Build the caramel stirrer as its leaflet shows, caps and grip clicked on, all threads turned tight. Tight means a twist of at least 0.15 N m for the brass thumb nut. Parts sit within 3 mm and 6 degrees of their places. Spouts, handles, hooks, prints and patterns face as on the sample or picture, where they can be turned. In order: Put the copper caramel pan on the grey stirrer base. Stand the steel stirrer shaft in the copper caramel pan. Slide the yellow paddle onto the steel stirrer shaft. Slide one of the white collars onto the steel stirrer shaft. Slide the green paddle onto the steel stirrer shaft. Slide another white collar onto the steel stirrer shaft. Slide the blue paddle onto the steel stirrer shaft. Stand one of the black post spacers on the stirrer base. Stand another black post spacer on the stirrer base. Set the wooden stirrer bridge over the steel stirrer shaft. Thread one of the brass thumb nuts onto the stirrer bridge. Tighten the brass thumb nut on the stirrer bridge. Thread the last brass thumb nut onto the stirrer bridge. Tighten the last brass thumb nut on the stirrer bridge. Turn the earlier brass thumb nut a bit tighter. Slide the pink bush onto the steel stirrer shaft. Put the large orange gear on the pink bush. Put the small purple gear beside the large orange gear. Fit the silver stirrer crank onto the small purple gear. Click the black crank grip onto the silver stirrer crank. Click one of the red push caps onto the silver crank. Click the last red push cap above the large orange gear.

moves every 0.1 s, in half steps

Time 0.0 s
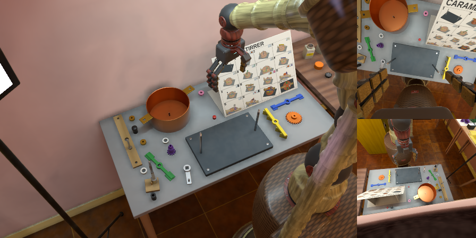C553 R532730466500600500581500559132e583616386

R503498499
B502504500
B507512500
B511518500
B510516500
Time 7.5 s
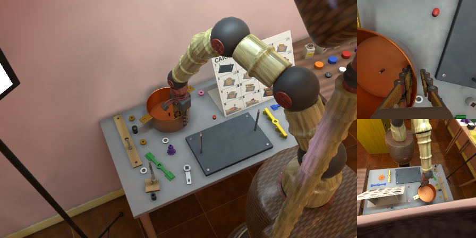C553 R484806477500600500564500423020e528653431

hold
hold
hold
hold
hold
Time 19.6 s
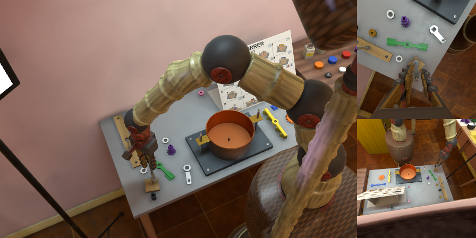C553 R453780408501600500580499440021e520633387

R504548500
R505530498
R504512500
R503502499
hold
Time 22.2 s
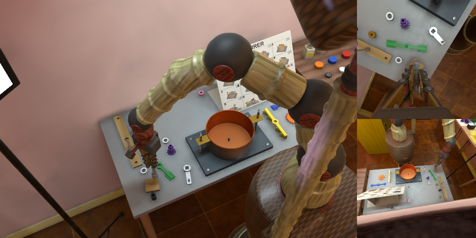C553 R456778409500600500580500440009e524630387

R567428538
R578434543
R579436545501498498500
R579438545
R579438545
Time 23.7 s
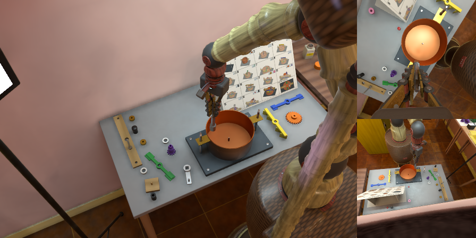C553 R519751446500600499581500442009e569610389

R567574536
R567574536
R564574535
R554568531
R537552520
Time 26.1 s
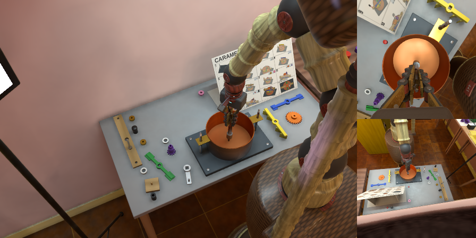C553 R536780454500600501582500442009e564620407

R501506498
R503508499
R503508499
R503508499
R503506499
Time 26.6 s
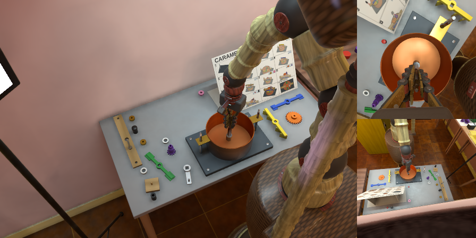C553 R536783454500600501582500442009e562622409

R503506499
R503506499
R503508499
R503506499
R503506499
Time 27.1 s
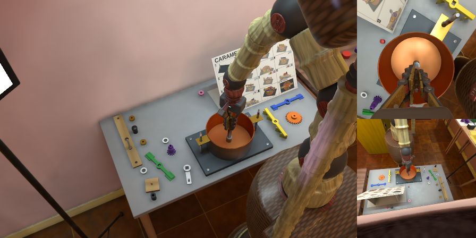C553 R536786454500600501582500442009e561624411

R503502499
R503496499
hold
hold
hold
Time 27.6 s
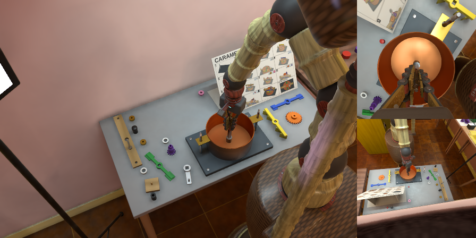C553 R536786454500600501582500442009e561624412

hold
hold
R503496499500500500513
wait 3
R503498499
hold
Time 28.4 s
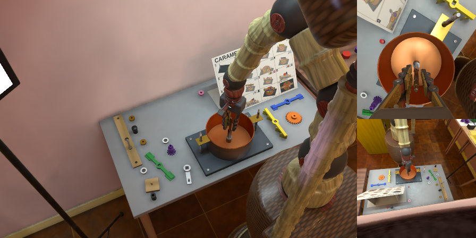C553 R536786454500600500582500442022e561624412

hold
hold
R503482499
R503464499
R503434499
R503412499
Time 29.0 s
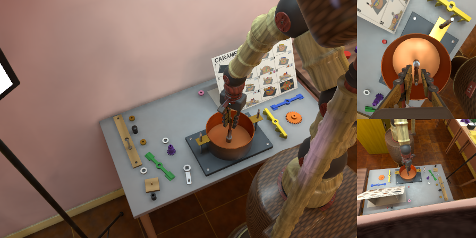C553 R536779454500600501582500442022e564620407

R509404504500496500500
R523414512498488499512
R545442527498476499500
R568470541498462499500
R585492550498452499500
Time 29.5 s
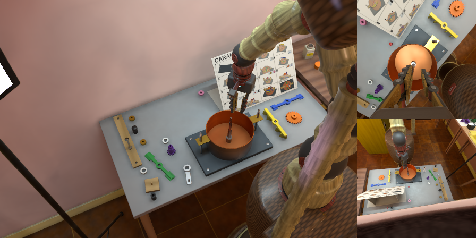C553 R543761457500600501589500454022e574612397

R594502556500448500500
R597510555500448500500
R595514552501448498500
R592518550501448498500
R586524548503452499500
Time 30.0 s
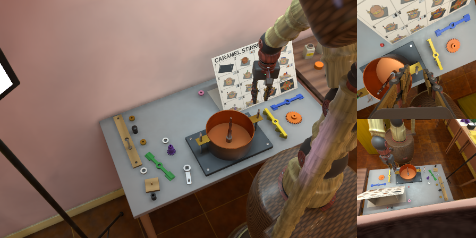C553 R570764473499600499600501504034e581615407

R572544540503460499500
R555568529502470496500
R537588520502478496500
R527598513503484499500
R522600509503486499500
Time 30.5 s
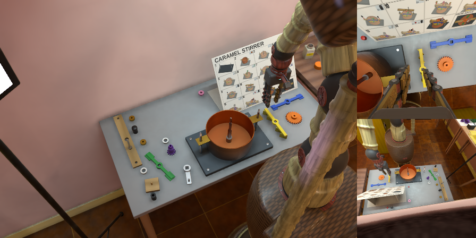C553 R583781481499600499596501529034e586626425

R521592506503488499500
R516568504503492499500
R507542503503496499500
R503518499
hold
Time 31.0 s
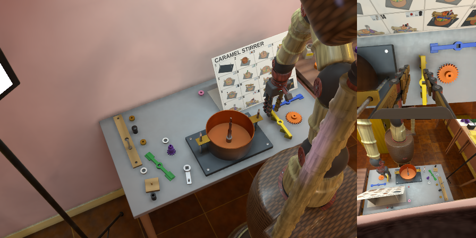C553 R587800483500600500593500536034e587637436

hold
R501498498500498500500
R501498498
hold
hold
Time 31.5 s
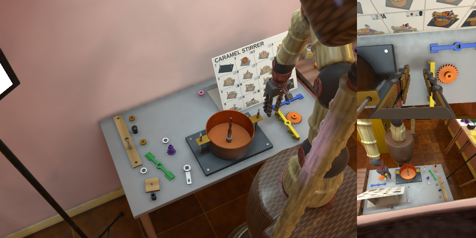C553 R587800483500600500593500537034e587637436

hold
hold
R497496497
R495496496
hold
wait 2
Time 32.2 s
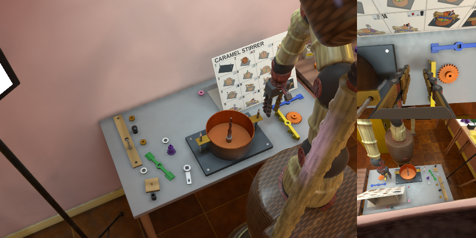C553 R586800483500600500593500537034e587637436

R513498495
R529498492500502500500
R549496490
R563496489
R555496488
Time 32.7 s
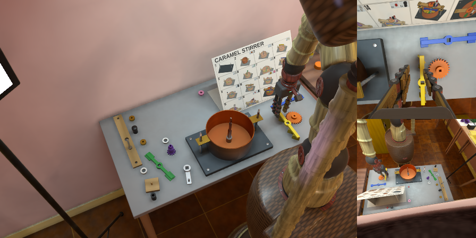C553 R598800481499600500593501536034e593637435

R536496491
R515496495501502498500
R503498497
hold
hold
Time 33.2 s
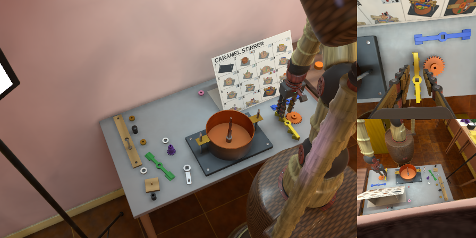C553 R601800481500600500593500536034e596637435

hold
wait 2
R499502497500500500490
R499510497
R499520497500498500500
R498528499
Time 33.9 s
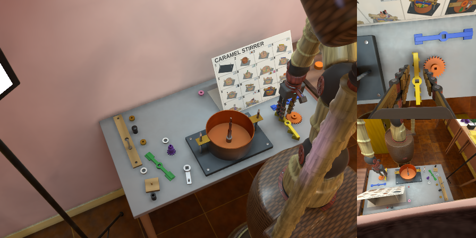C553 R601803481500600500593500536033e596639437

R499528497
R499524497
R499514497
R501506498
hold
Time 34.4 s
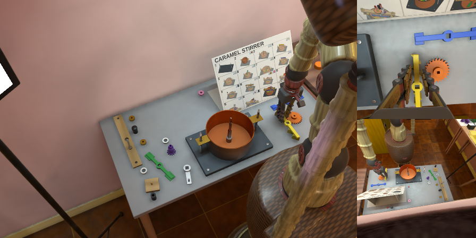C553 R601809481500600500593500536024e596643440

hold
hold
R499496497500500500485
hold
hold
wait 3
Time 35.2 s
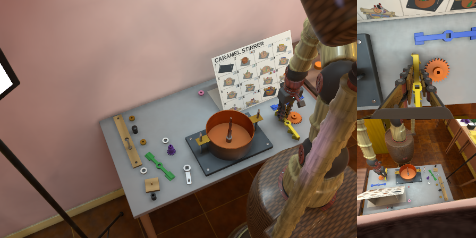C553 R601809481500600500593500536013e596643440

hold
hold
hold
R499496497502500501490
hold
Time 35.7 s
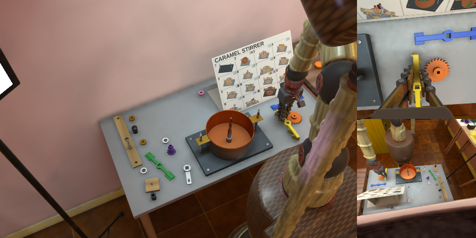C553 R601809481500600500593500536013e596643440

hold
R501498498
hold
hold
hold
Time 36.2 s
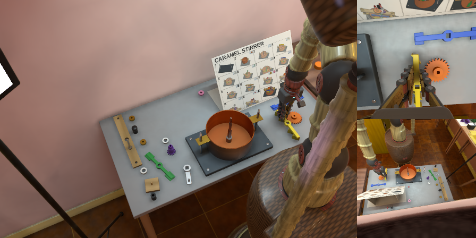C553 R601809481500600500593500536012e596643440

R499482497
R495464496500496500500
R485436489500490500500
R471418482500482500500
R458406476500474500500
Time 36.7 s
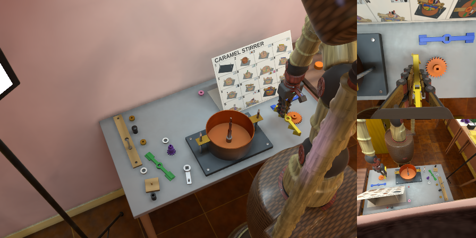C553 R598797480500600501590500543012e594634432

R449406471498468499500
R445406471497466501500
R443406470497466501500
R444406473499464502500
R443410470499462502500
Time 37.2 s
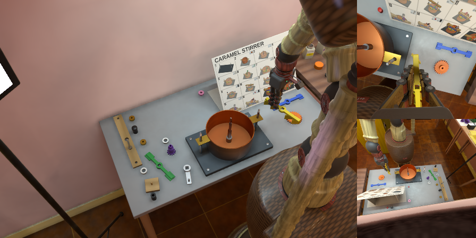C553 R585775473500600501575499566012e586618411

R435422465497460501500
R424440458497454501500
R415458454497446501500
R407472453497440501500
R404480450497438501500
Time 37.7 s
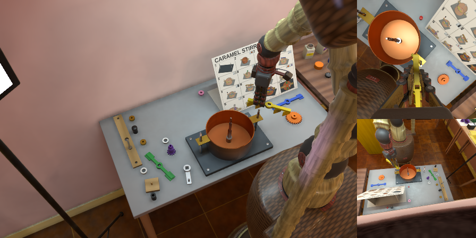C553 R562758462501600500535499594012e580610395

R402484449499438502500
R402488449498438504500
R403494447497438503500
R410504450497440503500
R420512457499448502500
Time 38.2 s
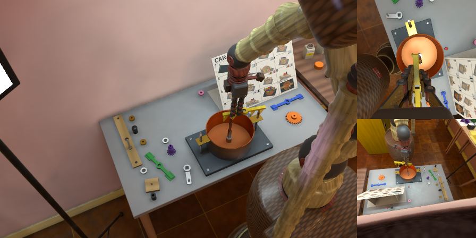C553 R538756450501600500484500599012e573610389

R443518470499462502500
R466516482499478502500
R488508493498490504500
R499500497
hold
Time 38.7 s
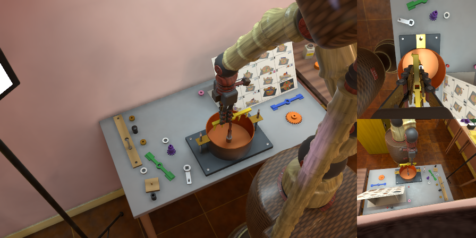C553 R527760444500600500460500592012e569611391

hold
hold
hold
hold
hold
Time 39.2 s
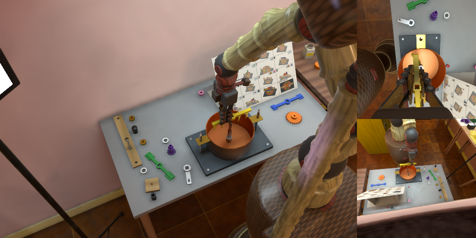C553 R527760444500600500460500592012e569611391

R506498500
R508498501
hold
hold
hold
R502500505
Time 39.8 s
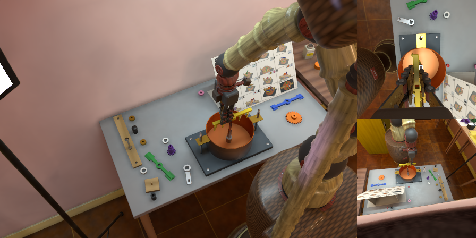C553 R527760444500600500460500592012e569611391

R502506512501500498500
R501514518
R500518522
R500520517
R502520512
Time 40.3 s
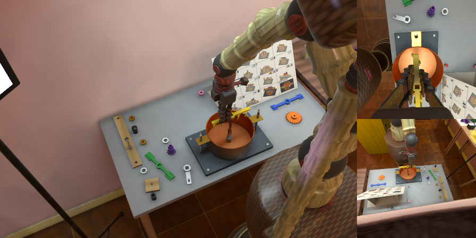C553 R527765449501600500460500592012e566614396

R503522503
R504524500
R503534499
R503544499
R503552499
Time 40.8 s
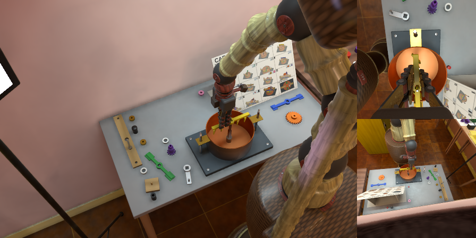C553 R527775450501600500460500592012e561618402

R503556499
R504560500
R504560500
R503558499
R503556499
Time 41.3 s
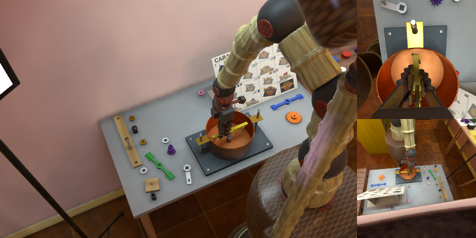C553 R527791450501600500460501592012e554628413

R503548499
R503540499
R503526499
R503516499
R504508500
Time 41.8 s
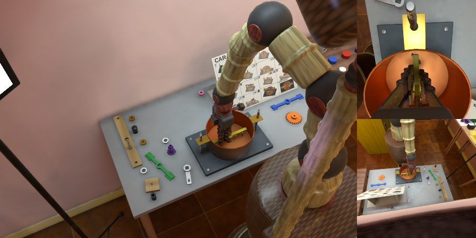C553 R527802450501600500460500592012e550635418

R504504500
R503500499
hold
hold
R503496499500500500513
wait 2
